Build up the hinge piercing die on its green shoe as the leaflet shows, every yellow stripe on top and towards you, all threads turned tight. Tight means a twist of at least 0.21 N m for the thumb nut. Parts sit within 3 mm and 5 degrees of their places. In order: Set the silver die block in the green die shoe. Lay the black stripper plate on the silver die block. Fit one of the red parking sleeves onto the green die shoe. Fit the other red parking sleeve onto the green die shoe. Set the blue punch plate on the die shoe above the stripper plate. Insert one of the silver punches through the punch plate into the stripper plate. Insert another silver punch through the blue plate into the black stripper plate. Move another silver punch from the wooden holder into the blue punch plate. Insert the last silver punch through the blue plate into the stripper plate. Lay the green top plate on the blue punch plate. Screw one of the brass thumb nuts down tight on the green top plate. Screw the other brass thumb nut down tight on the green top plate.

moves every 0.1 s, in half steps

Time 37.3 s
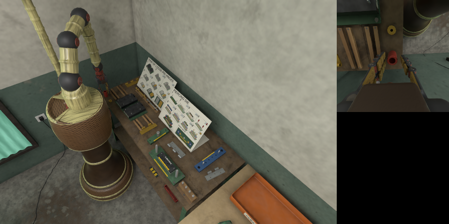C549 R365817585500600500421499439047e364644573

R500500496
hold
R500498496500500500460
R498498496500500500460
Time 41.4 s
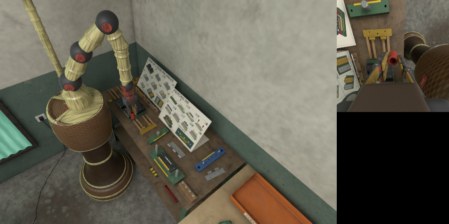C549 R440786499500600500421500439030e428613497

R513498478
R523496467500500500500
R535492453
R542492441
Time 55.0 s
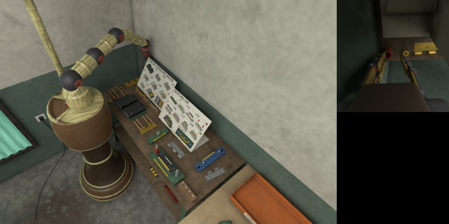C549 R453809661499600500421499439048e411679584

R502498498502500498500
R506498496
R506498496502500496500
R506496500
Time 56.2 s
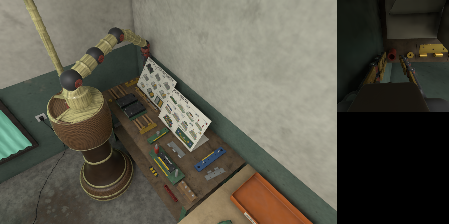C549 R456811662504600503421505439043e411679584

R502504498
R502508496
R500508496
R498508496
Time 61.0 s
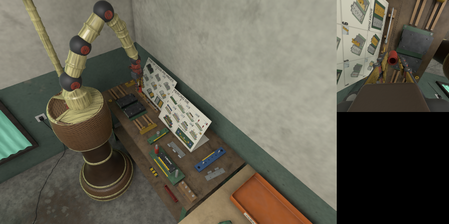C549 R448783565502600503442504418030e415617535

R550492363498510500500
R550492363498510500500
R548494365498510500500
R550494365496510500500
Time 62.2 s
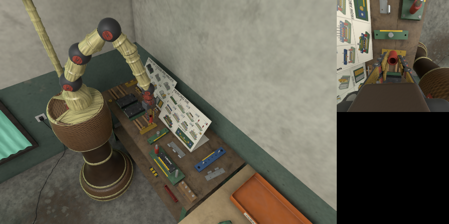C549 R476782485500600502428501430030e432617485

R548496365498506498500
R550494365498508498500
R548494365496508500500
R548494367496508500500
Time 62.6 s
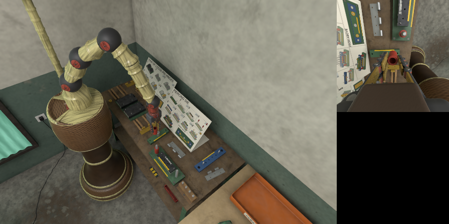C549 R485782459500600502425502434030e434621469

R546494369498506500500
R543494379498506498500
R537494393498506498500
R528496413
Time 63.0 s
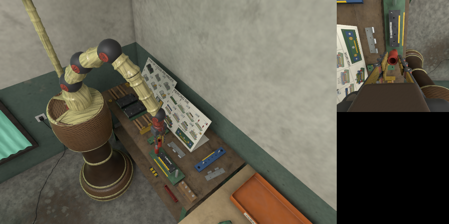C549 R493782435500600502422501437030e436626456

R522494433498504500500
R515494456
R509494472498502498500
R504496488
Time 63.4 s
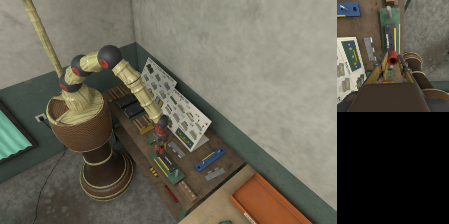C549 R497782424500600501421501438030e437630451

hold
hold
hold
hold
hold
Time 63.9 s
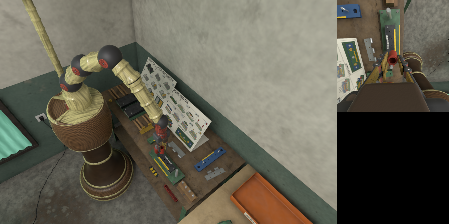C549 R497782424501600501421501439030e437630450

R496496502
R496496504
hold
R496494502
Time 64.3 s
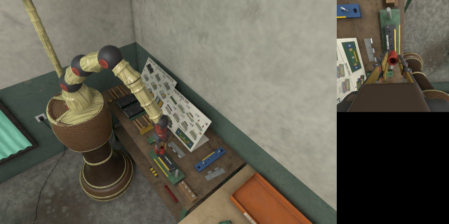C549 R497782424501600501421501439030e437630450

hold
hold
B501497500
B504487500
B508473500
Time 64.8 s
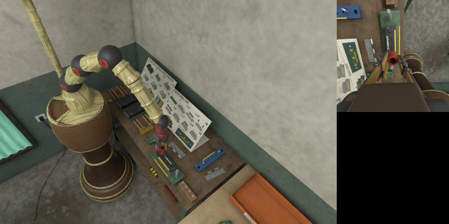C549 R499781422501600500421501439030e438630449

B513458500
B516448500
B518442500
B518443500
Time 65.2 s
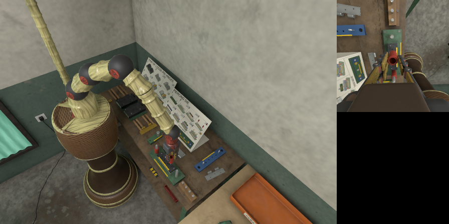C549 R514783405501600501421501439030e452630434

B517448500
B513459500
B508473500
hold
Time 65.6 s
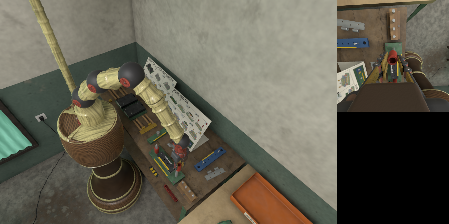C549 R524782394500600501421501439030e463629422

hold
hold
hold
hold
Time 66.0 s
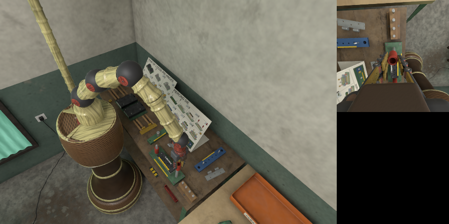C549 R523782395501600501421501439030e464629421

hold
hold
hold
hold
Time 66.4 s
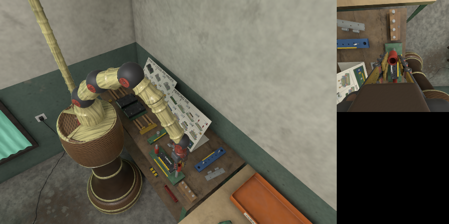C549 R524782394501600501421501439030e464630421

hold
R494498502
R490504504
R486510504500500502500
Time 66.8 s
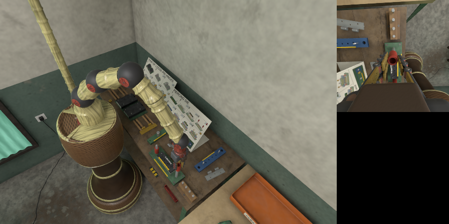C549 R523783395501600501421501439030e464630421

R488510504
R492510504
R496508504
hold
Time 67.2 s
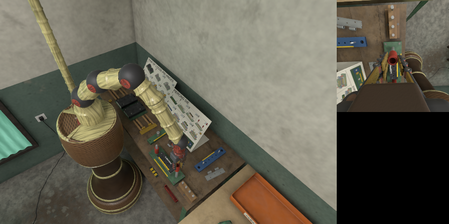C549 R522786396500600501421500439030e465631421

hold
R496494500
hold
hold
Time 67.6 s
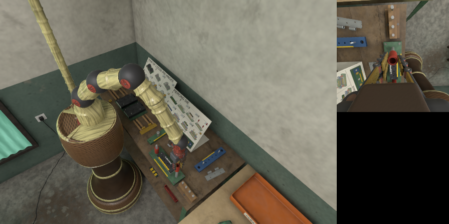C549 R522786395500600501421500439030e465631421

R498498500
R498500500
R498504502
R498506502
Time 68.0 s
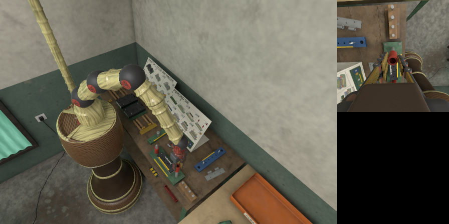C549 R522787395500600501421500439030e466632420

R498506502
R498506500
R498506500
R496508500
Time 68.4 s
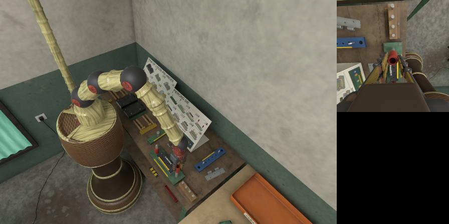C549 R522790395500600501421500439030e467634420

R496506502
R496506502
R496502502
hold
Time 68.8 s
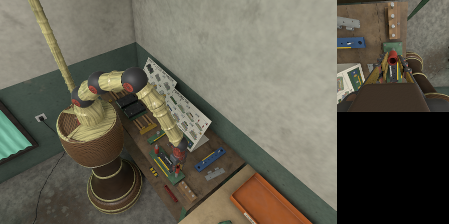C549 R522791395500600501421501439030e467635420

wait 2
R496506500
R496516500
R496530502
R496536502
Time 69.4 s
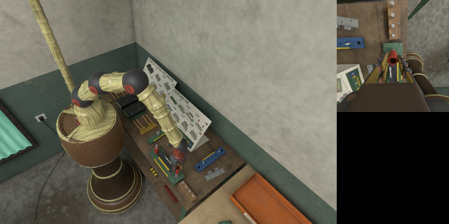C549 R522795395500600501421501439030e469638419

R496542502
R496542502
R496540502
R496540502
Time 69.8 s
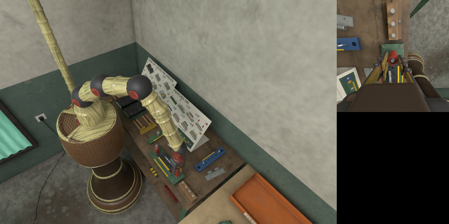C549 R522804396500600501421500439030e473644417

R496532502
R496526502
R496514502
R496508502
